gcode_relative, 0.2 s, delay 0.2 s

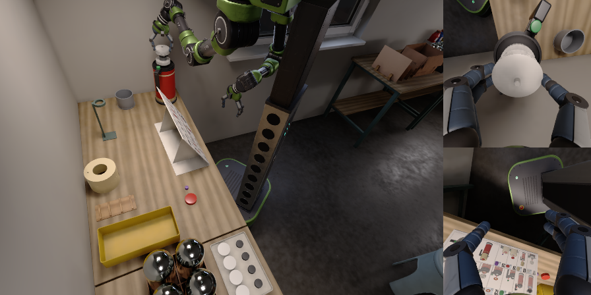R 163 -46 169, 0 0 -100, -100 9 0, 92, tips 0 -55 146, 12 54 147, -12 54 147. L 667 -62 362, 0 1 -100, 75 66 0, 70, tips 0 45 145, 12 -42 147, -12 -42 147. Base. Camera -263 962 1041, 27 -61 -74, -85 -51 11

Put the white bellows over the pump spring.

T1 G91 G1 X0.0 Y0.0 Z0.0 A0.0 B0.0 C0.0 S91.9
T2 G91 G1 X0.2 Y0.2 Z-5.2 A0.0 B0.0 C0.0 S55.0
